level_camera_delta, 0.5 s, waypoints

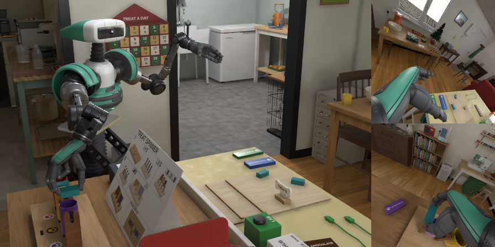R -334 554 1071, 12 96 -27, -91 0 -41, 45, tips 16 17 124, 24 77 125, 6 76 125, -10 43 56, -22 42 51. L 117 369 2103, 29 38 -88, -93 -12 -36, 96, tips 15 12 123, 21 -106 124, 4 -106 125, -13 -107 122, -28 -104 102. Base. Camera 1592, 0 32 95, 100 1 0

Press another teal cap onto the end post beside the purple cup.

R500547499502501501485t502534490i498483497m500484495r500500500l500500500 L500500500500500500500 B500500500
